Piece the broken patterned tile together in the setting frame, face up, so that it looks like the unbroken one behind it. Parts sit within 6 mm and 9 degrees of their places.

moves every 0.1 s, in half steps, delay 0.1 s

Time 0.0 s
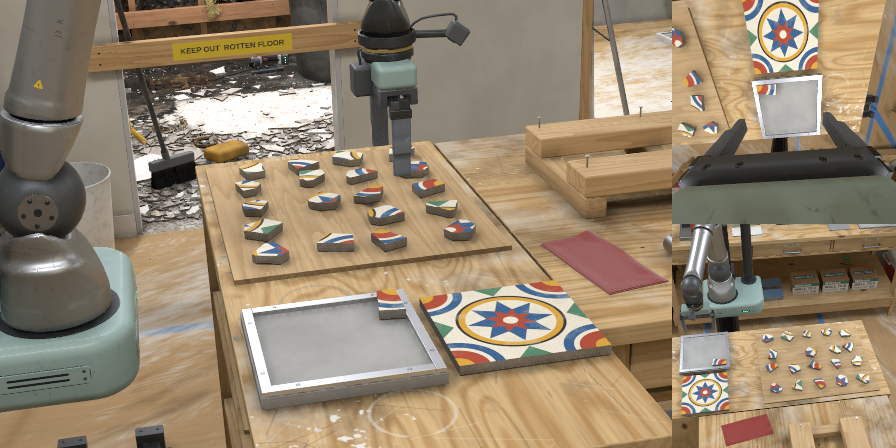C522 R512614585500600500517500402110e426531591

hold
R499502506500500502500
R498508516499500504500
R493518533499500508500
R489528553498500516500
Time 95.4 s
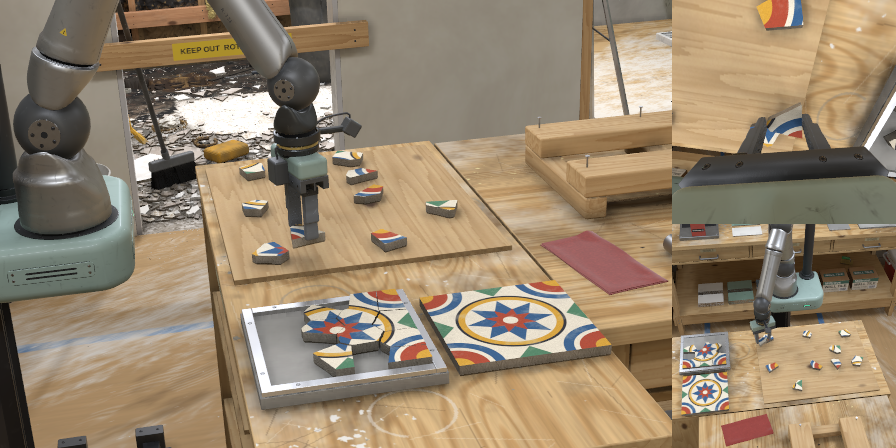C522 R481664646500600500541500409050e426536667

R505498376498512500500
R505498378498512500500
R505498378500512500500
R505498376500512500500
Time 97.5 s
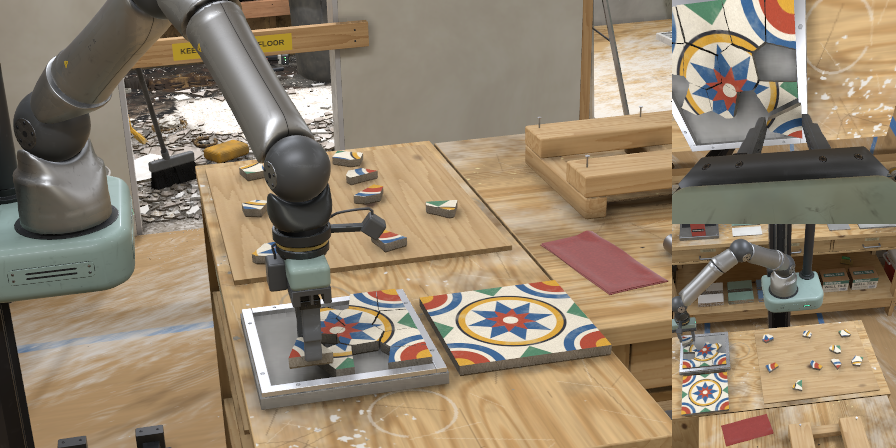C522 R484665558500600500517500401050e442562624

R500516500
R499512504
R499510506
R501508504
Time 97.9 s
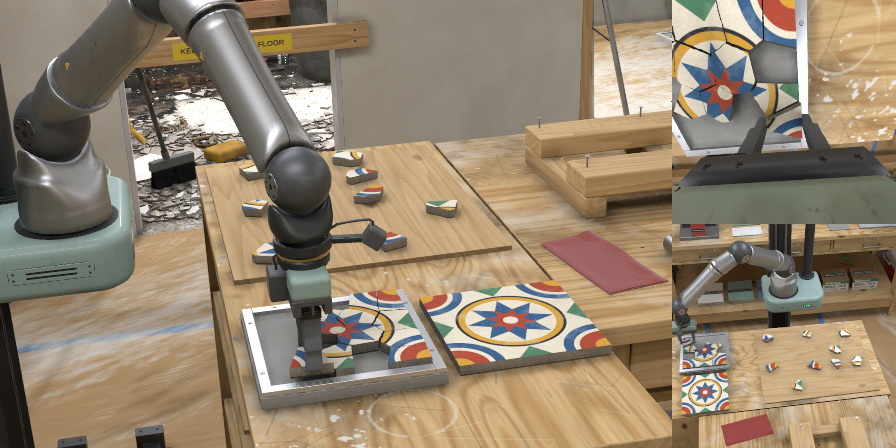C522 R484668557500600500517500401050e443563623

R502508500
hold
R503500496
hold
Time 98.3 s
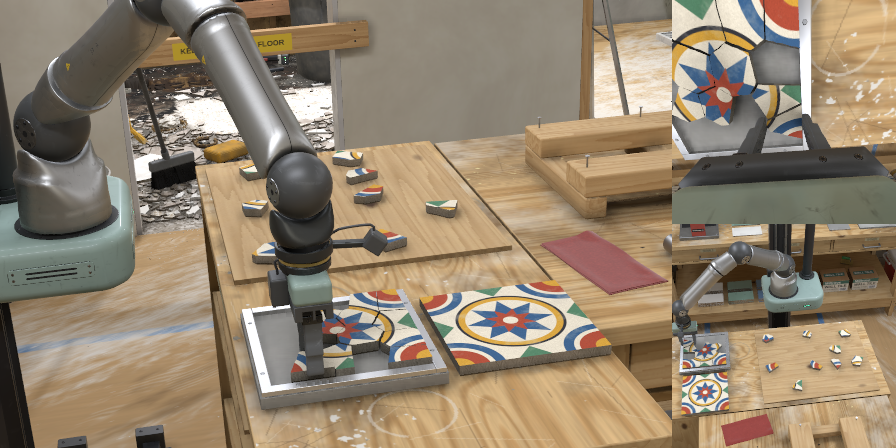C522 R484670558500600500517500401050e443564623

hold
hold
R500500500500500500510
R500500500500500500505
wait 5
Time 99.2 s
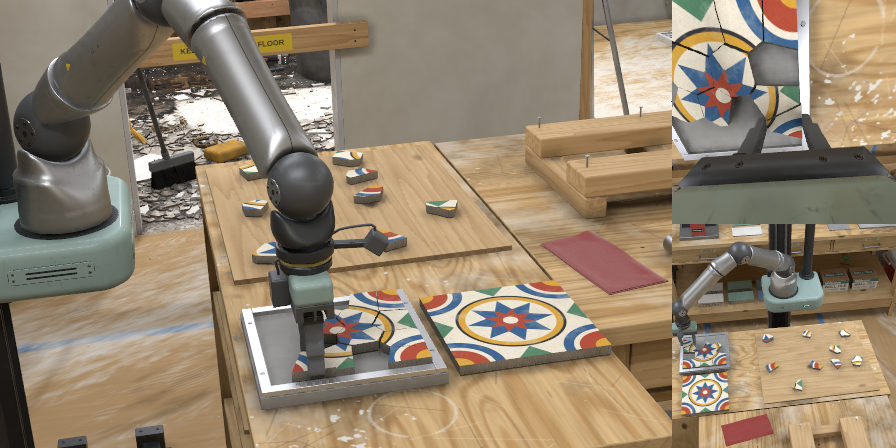C522 R485670558500600500517500401054e443564623

hold
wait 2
R500488502
R497476510
R492472541500502500500
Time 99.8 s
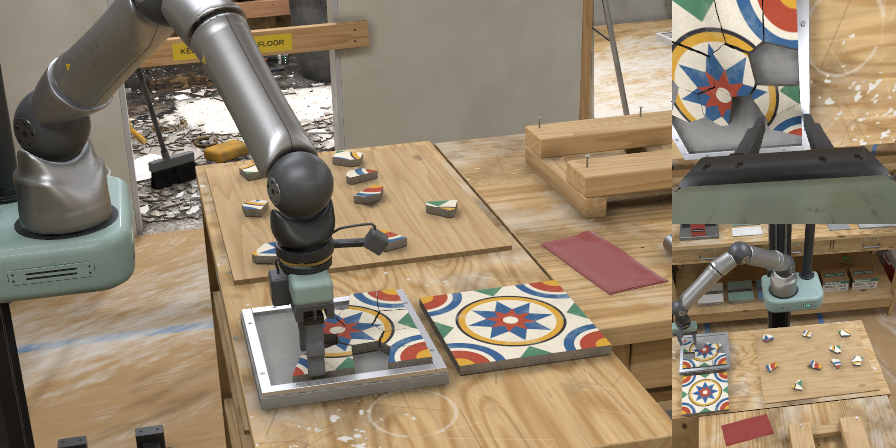C522 R485669558500600500517500401055e443564623

R486478575500506500512
R482488598500508500500
R478496612500510502500
R479498618500512502500
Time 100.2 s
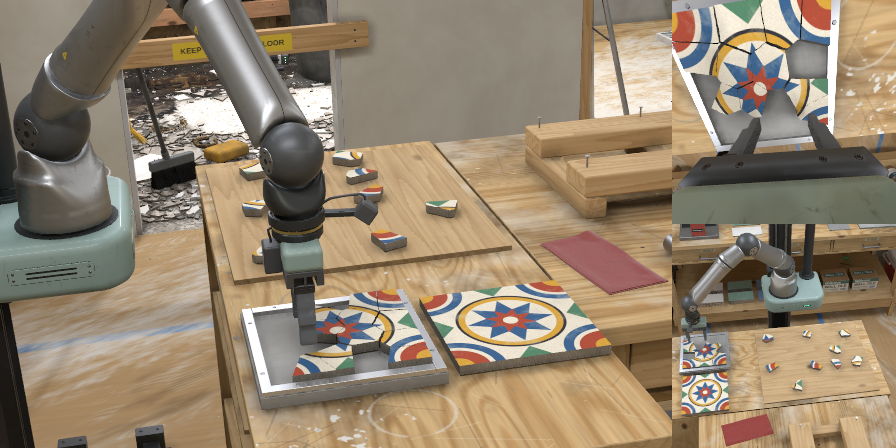C522 R482664572501600500513500401067e439554633

R479498618500514500500
R478500614500512500500
R478500616502512500500
R477500618502512500500
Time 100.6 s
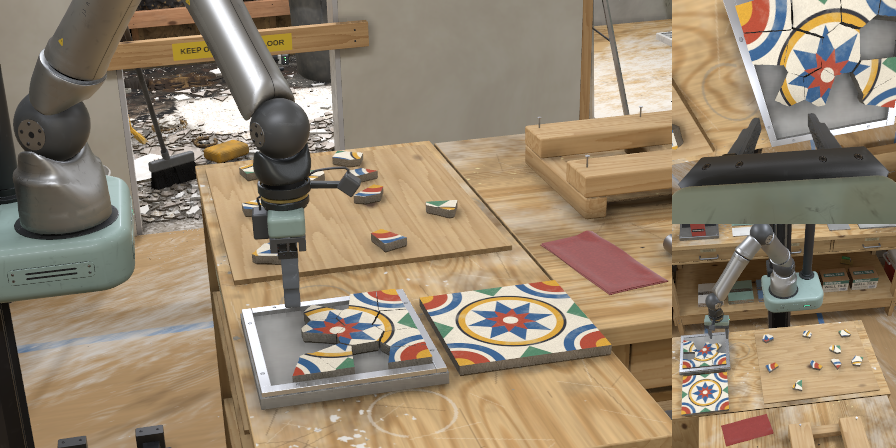C522 R478664595500600499505499400067e433543648

R478500616500512502500
R480500616500512502500
R480500616502512500500
R478502612502512500500
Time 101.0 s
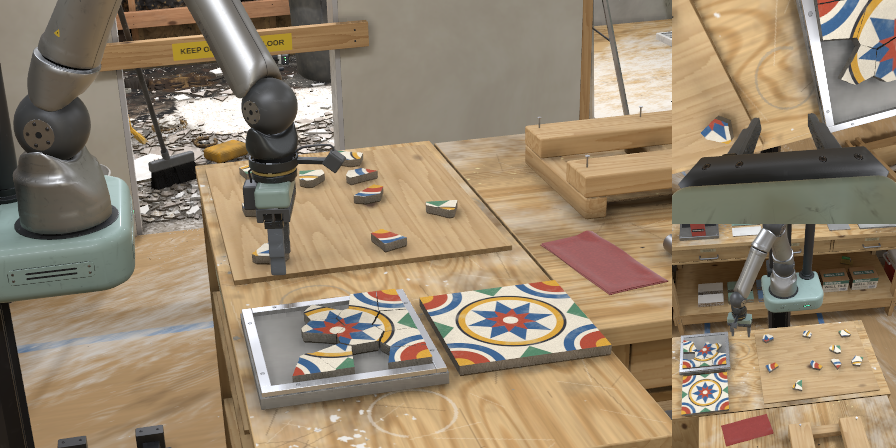C522 R473664621500600499495499400067e426537661

R481504608502512500500
R485508593500508500500
R486510571500506500500
R492514545
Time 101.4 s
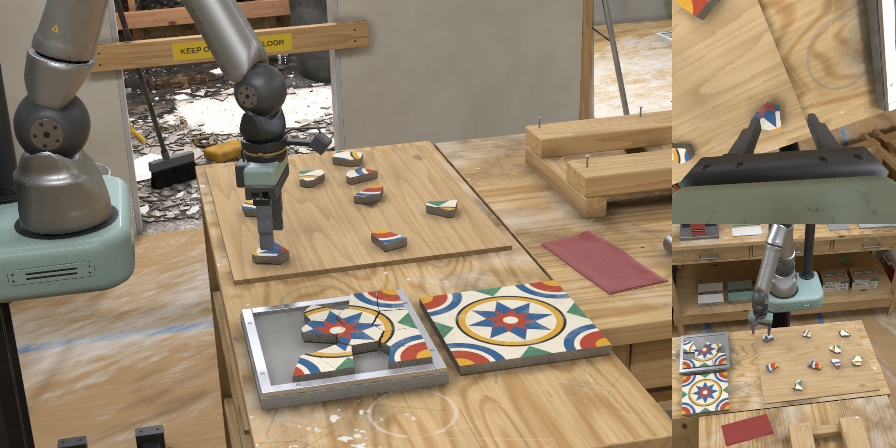C522 R468665646500600499486499401067e419533670

R497514524
hold
R498502502
hold
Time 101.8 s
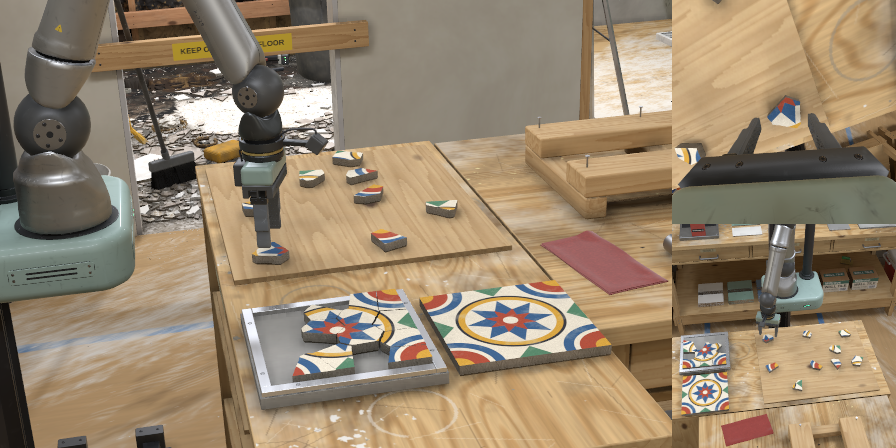C522 R467668654500600499484499401067e420534672

hold
hold
R502508500
R502516500500502500500
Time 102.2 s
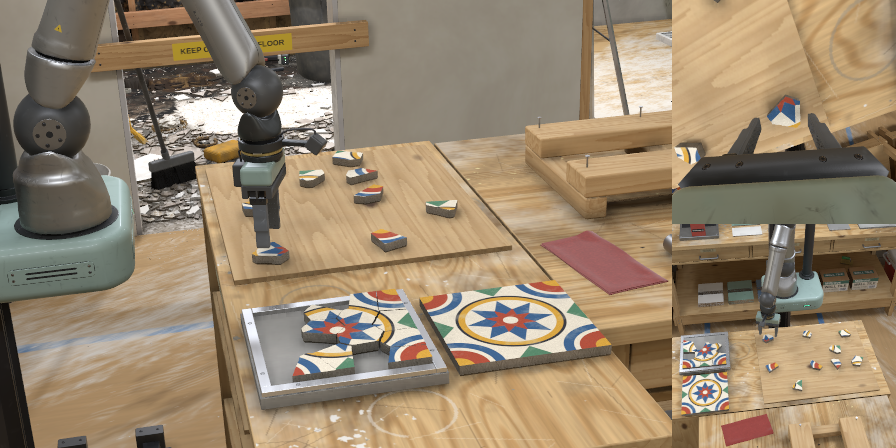C522 R467668654500600500484500401067e420534672

R500522500
R498522500
R500518498e520508505
R500512500
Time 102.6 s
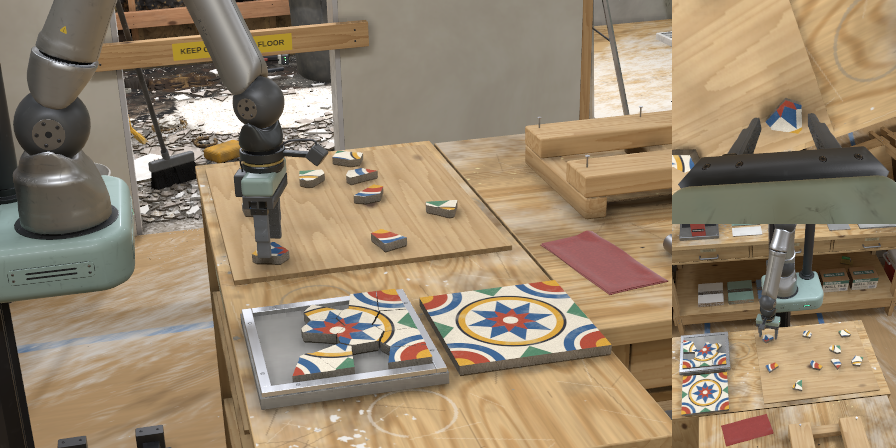C522 R467672654500600500484500401067e424535672

hold
hold
R500500500500500500474
hold
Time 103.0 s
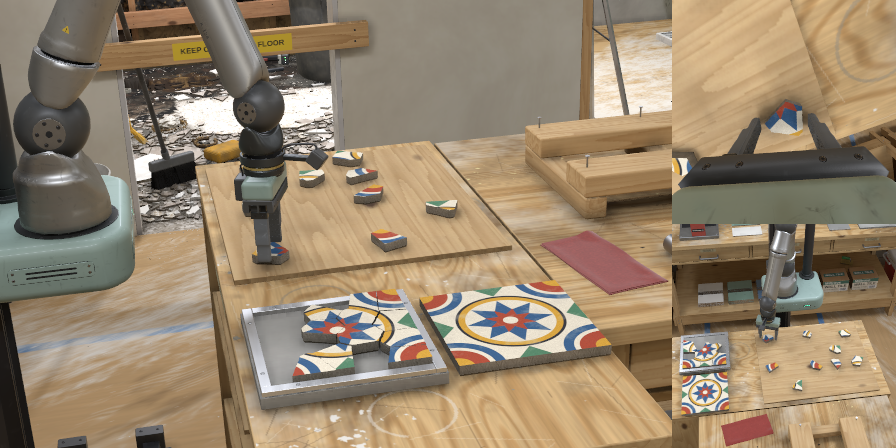C522 R467673654500600500484500401067e426536673

hold
hold
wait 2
R500488500
R503472494
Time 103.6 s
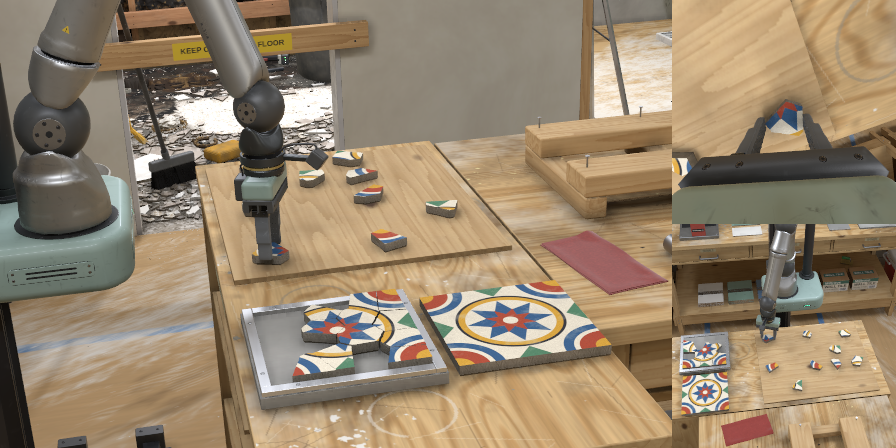C522 R467674654500600500483500401053e426536673

R507462467500494500500
R513464435500486500500
R519474408500478500500
R523486392500470500500
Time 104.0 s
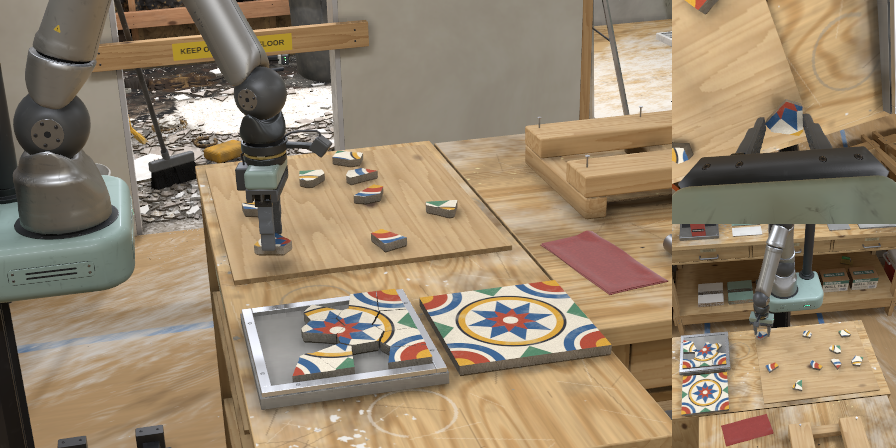C522 R469666644500600500491500400053e421534670

R526494385500468500500
R525496382500468500500
R525496382500466500500
R527496383498466500500
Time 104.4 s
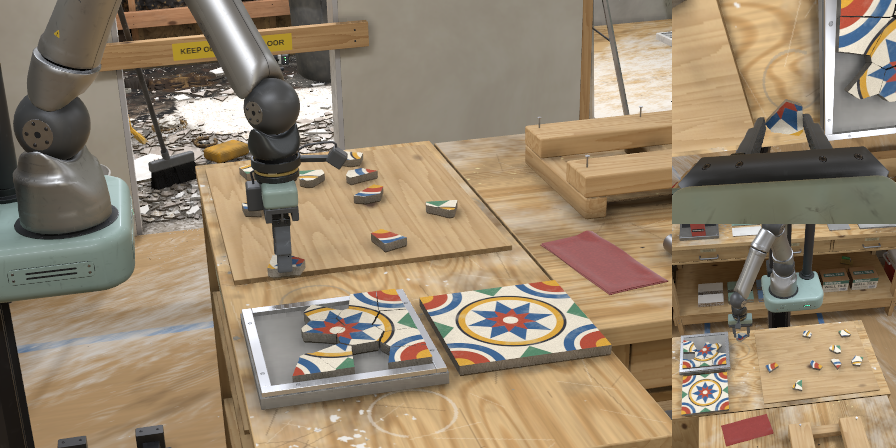C522 R474664619500600500516500401053e427537659

R526496385498468500500
R524494386498468500500
R524496386500468498500
R523498392500470498500
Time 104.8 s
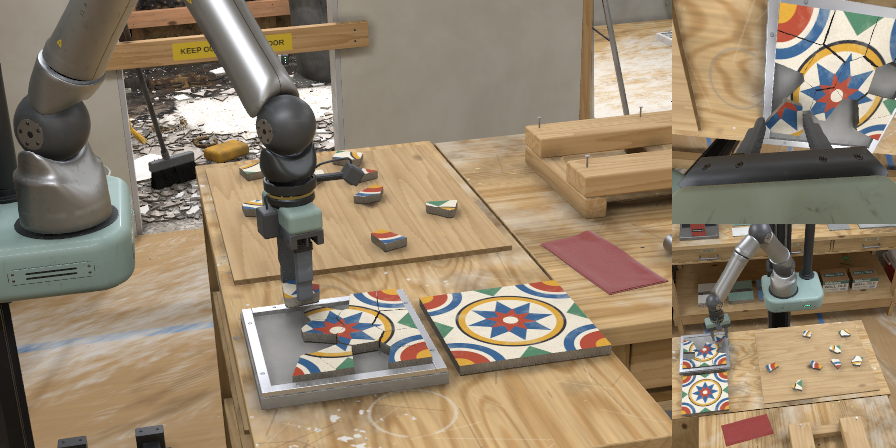C522 R479663596499600500537500407053e433544645

R521500410498476500500
R516502430498482500500
R510506455e513524476
R504508472500496500500e512516488
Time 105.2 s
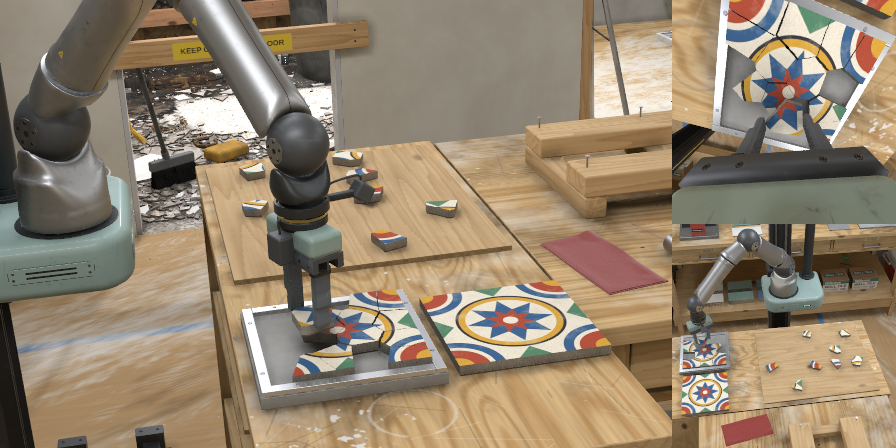C522 R484663575500600500555500416053e437552633

R504504488
hold
hold
hold
hold
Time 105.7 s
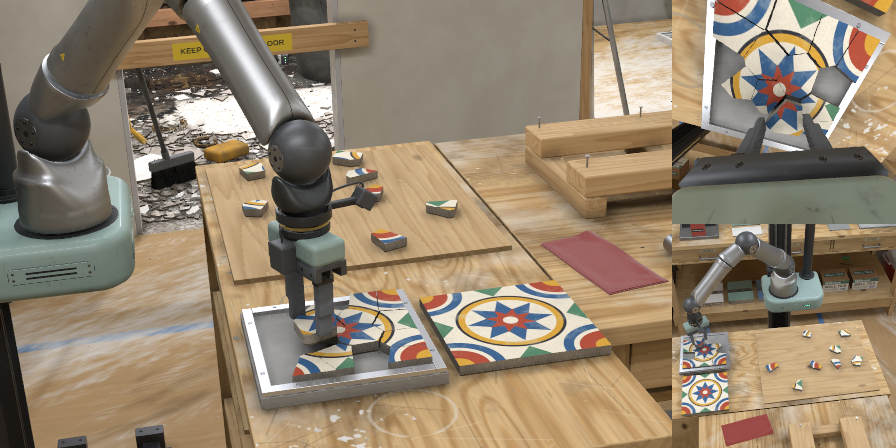C522 R484664572500600500556500417053e438554631

R500506500
R500512500
R500516500
R500516500
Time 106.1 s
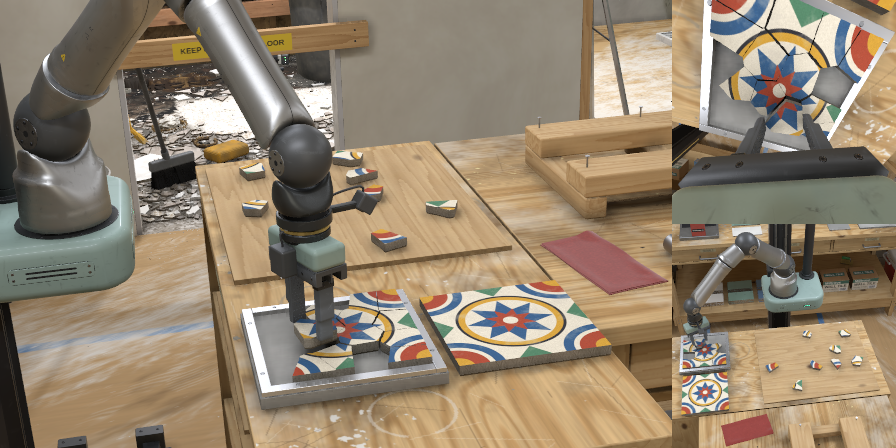C522 R484666572500600500556500417053e439555630

R502514500
R502512500
R504508501
R504506501
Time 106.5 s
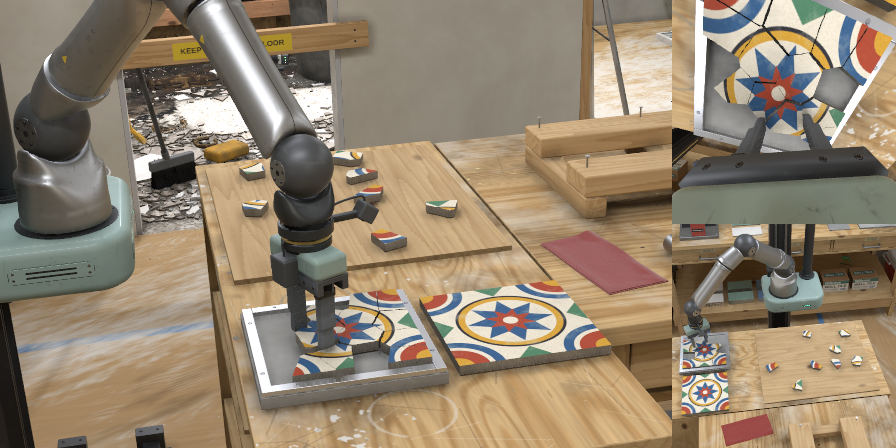C522 R485669572500600500556500417053e440556629

hold
hold
hold
R500500500500500500510
R500500500500500500505
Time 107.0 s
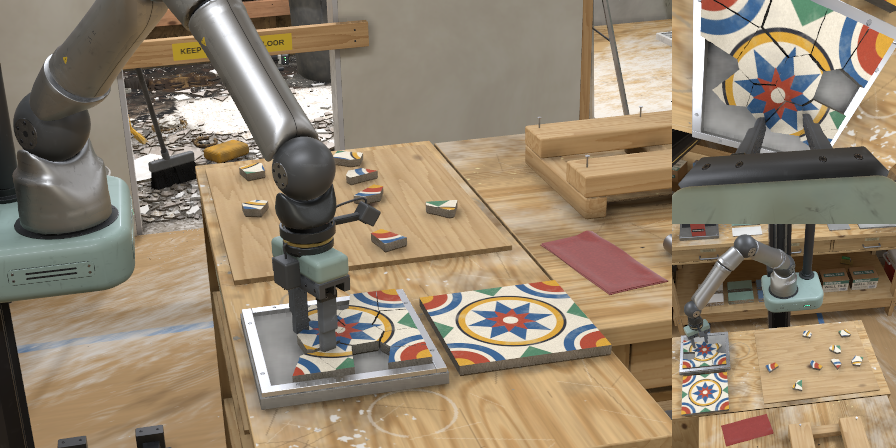C522 R485670572500600500556500417053e440557629

hold
hold
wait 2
R499486504
R500472514500502500500
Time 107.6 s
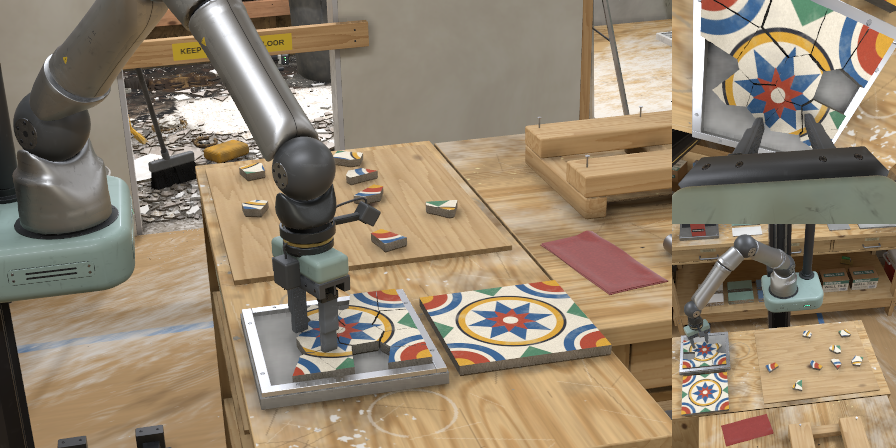C522 R485670572500600500556500417058e440557629

R499472550500508500500
R498482589500518500500
R498490613500534500500
R495496624500546500500
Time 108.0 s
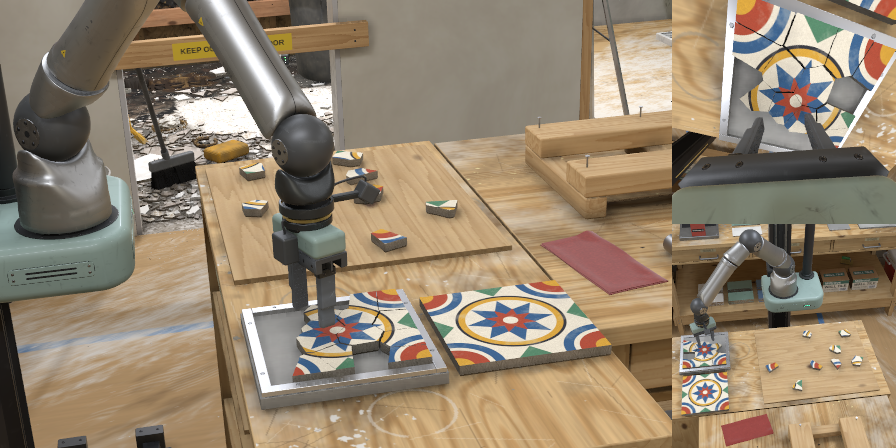C522 R485665583500600500550500413058e438550637

R496498629500550500500
R496498629500552500500
R498500629500554500500
R498500629502552500500
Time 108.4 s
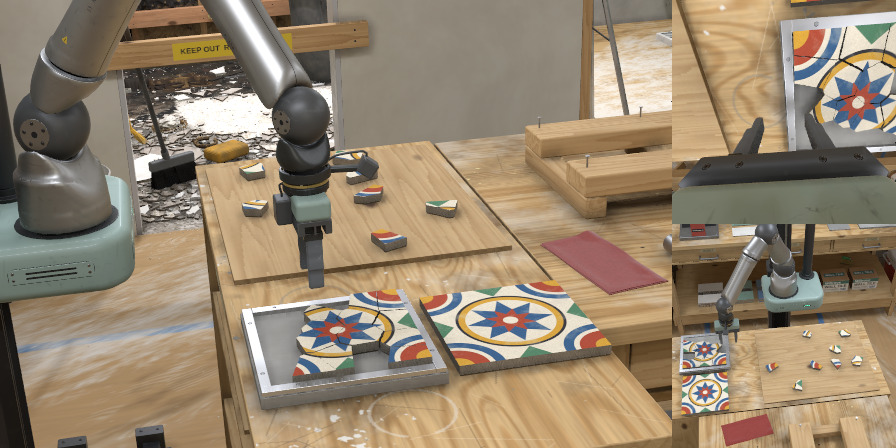C522 R484664611500600499514499401058e435543654

R496500629502552500500
R496500627502554502500
R498500629500552502500e482490572
R498500629500552500500e480494572
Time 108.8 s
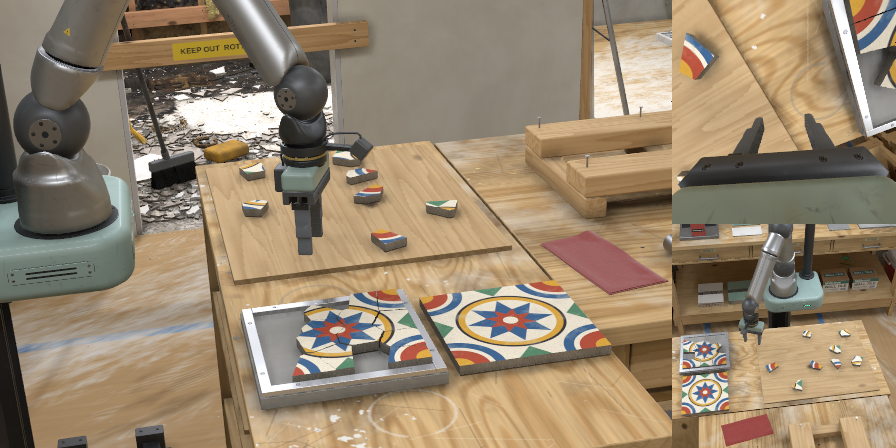C522 R483664640500600500474500403058e430538670

R496500629500552500500
R496500629502552500500
R498500629502554500500
R498500629500554500500
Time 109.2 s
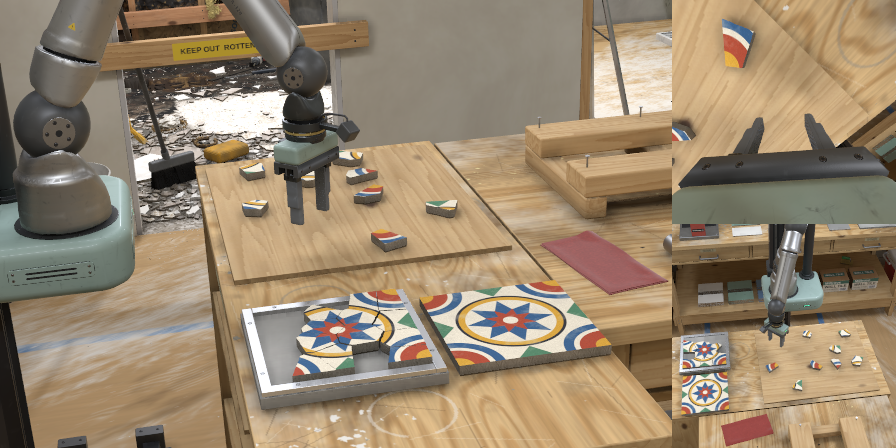C522 R483664665500600499443499418058e426537685

R498500631500552500500
R498502629500552500500
R498500629502552500500
R498500629502552500500
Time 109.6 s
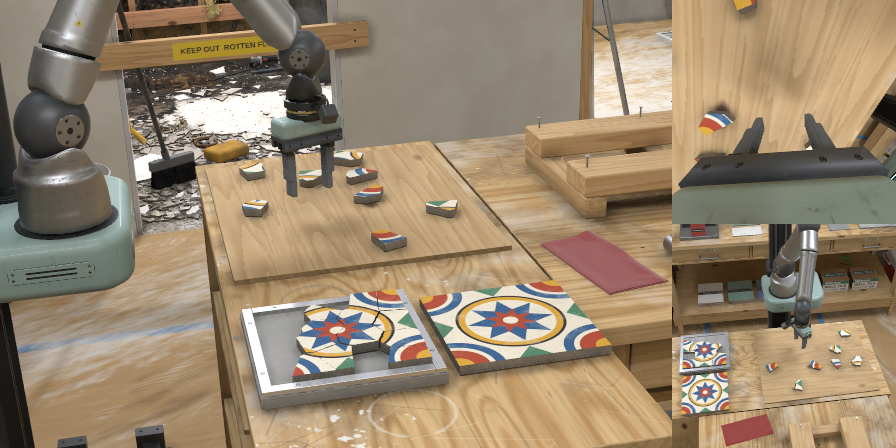C522 R482664697500600499412499452058e421539699

R498500627500552498500
R497504621500550498500e478528574
R498508605500538500500
R499512583502522500500
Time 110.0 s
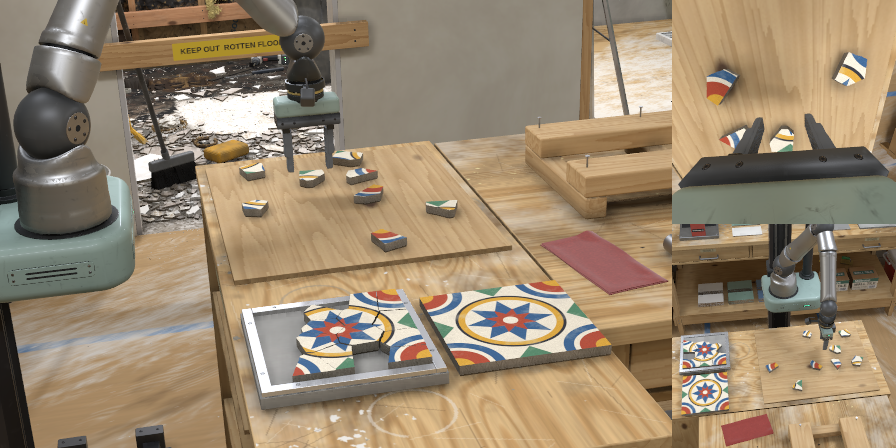C522 R482664725500600500401500489058e416544715

R501514553502510500500
R500514528500504500500
R500510512
hold
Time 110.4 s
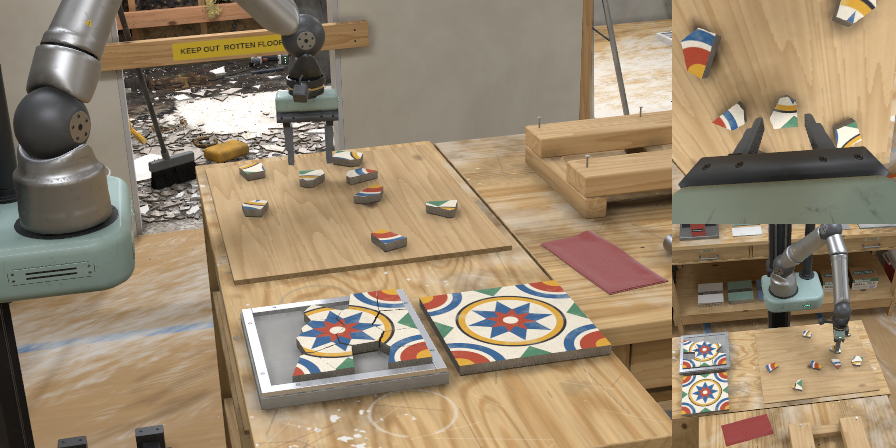C522 R482667738499600500400499500058e416549723

hold
hold
hold
R500510498500496500500
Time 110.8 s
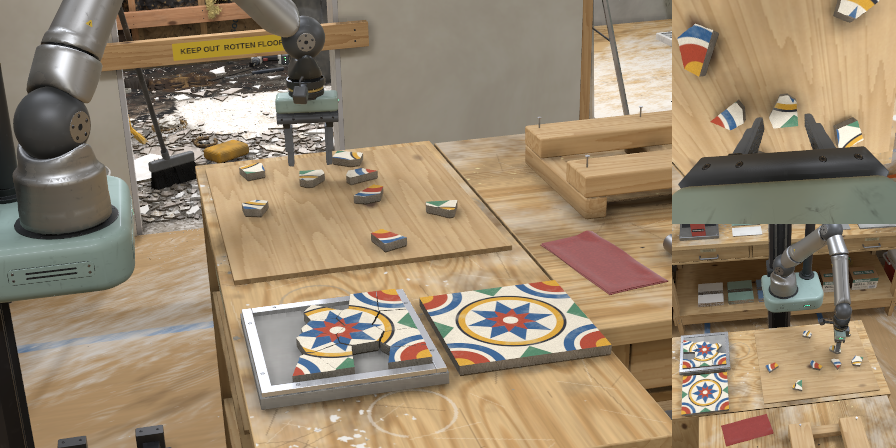C522 R482668739500600500400500500058e416549723

R503520496500494500500
R503526496500494500500
R502526498
R500522500
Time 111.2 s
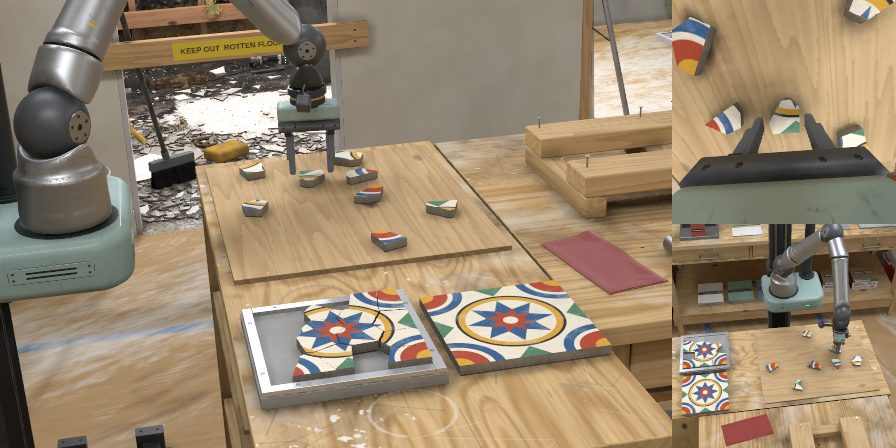C522 R482672738500600500400500496058e418551724

R500514500
hold
hold
R500500500500500500476
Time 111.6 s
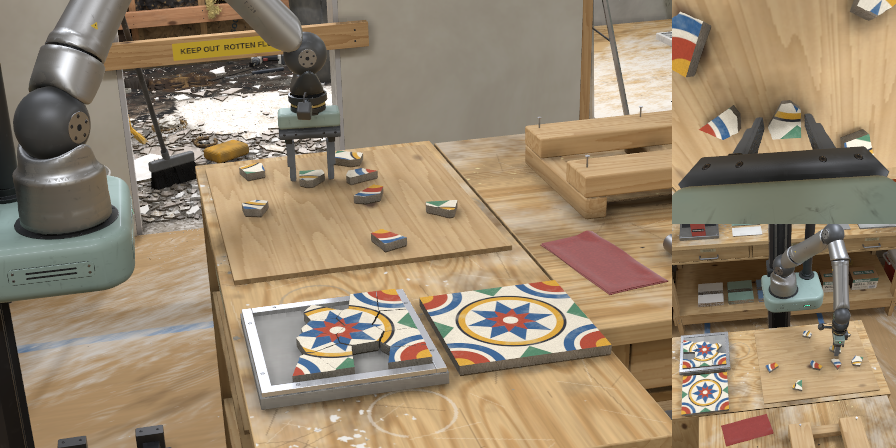C522 R482675738500600500400500496058e420552725

hold
hold
hold
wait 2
R500486500
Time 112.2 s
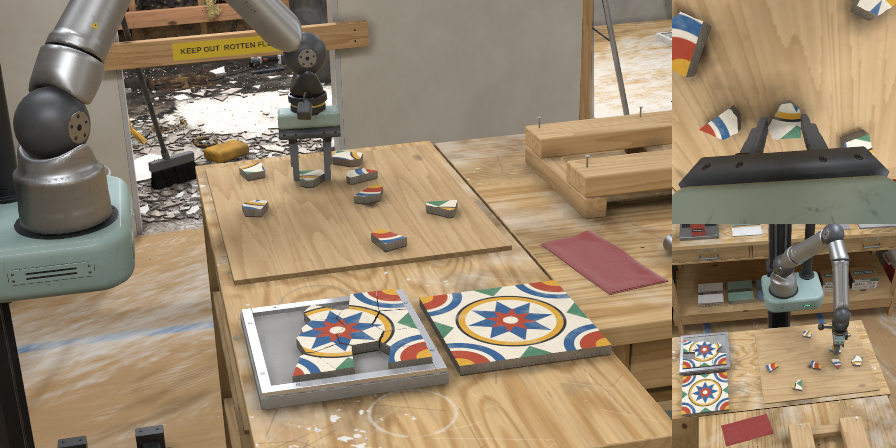C522 R482675738500600500400500496046e420552725

R499470494500498500500
R497462461500494500500
R496466425500486500500
R494478398502474500500
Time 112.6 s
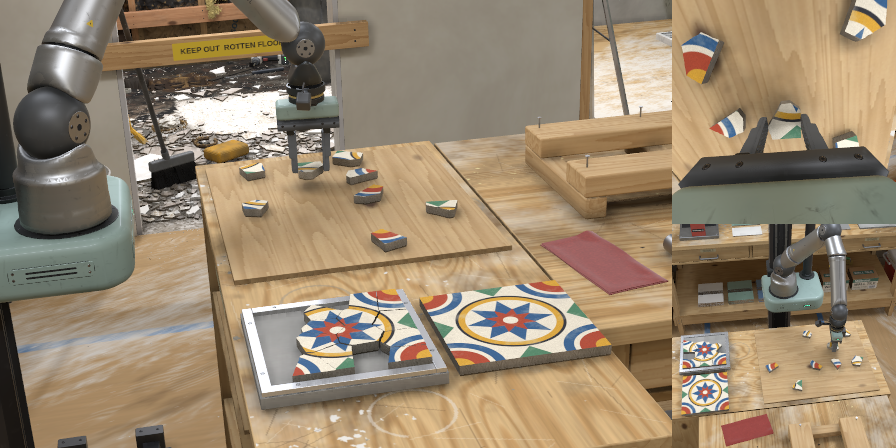C522 R482669732500600500400500492046e418548721

R492490382500464500500
R491496376500460500500
R491496376500458500500
R493496374498458502500
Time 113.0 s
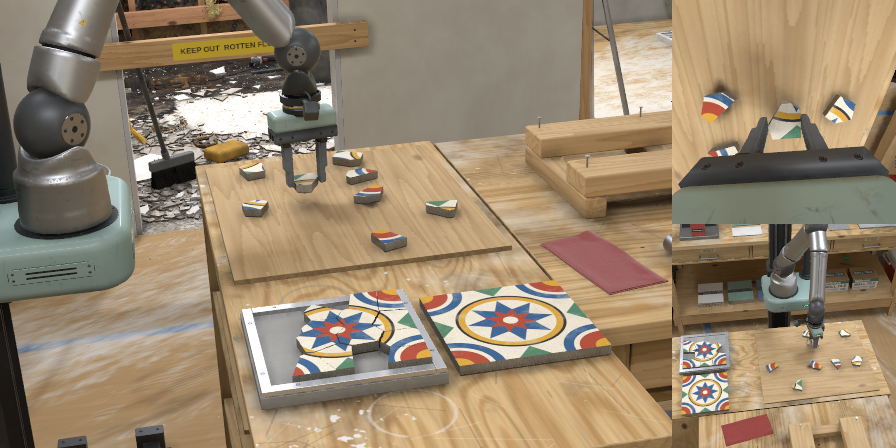C522 R480666706500600501406500465046e419541706

R493498376498458502500
R493498376500458500500
R491496374500458500500
R493496376498458500500
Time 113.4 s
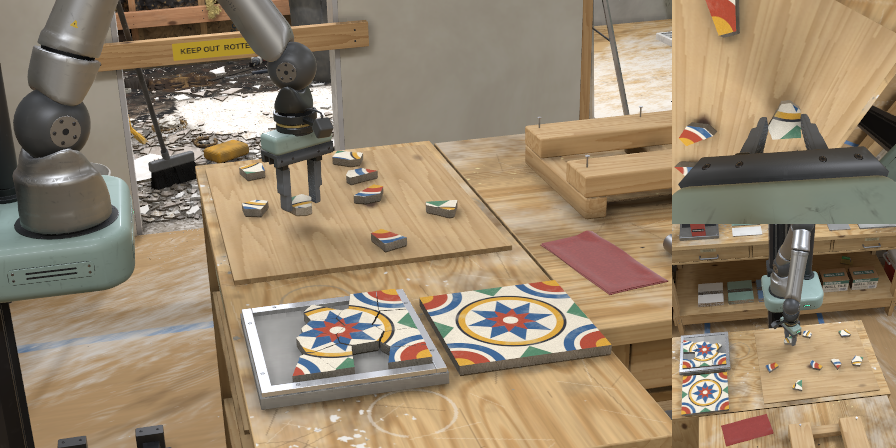C522 R478666678500600501422500437046e422537691

R493498378498458500500
R493498376500458500500
R493498374500458500500
R493498376498458500500e517508448
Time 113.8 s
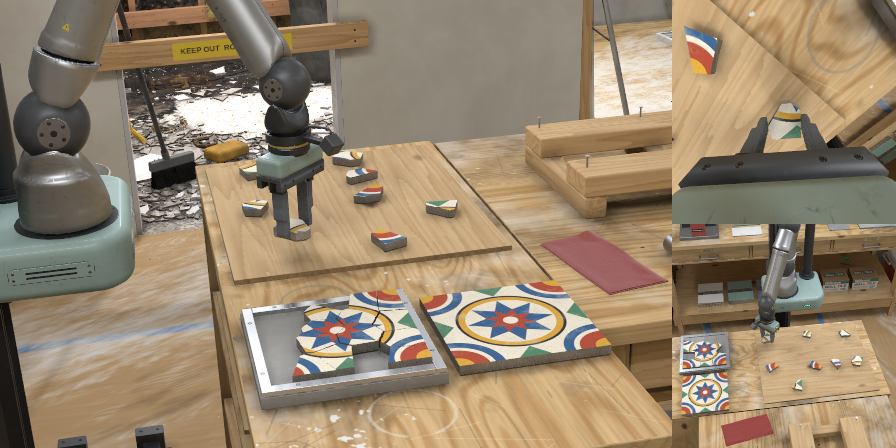C522 R477665651500600500446500416046e425536677

R493496378498456500500e519510448
R493496376500456500500e518512442
R493498374500458500500
R491498376498458500500
